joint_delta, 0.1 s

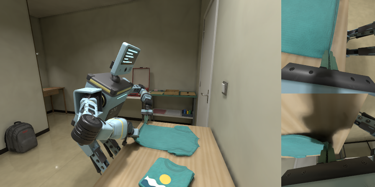R joints 116 59 -122 141 -120 27 -7, 306 -99 826, 4 68 -73, -99 -5 -10, 3. L joints 80 81 -82 140 84 -44 -42, 303 206 817, 3 -59 -80, -100 3 -6, 3. Torso joints 389. Base. Camera 630 -933 1346, -31 93 -20, 95 31 -2

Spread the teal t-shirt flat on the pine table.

R466503505507459510522498 L478507486508471518505497 B500500500
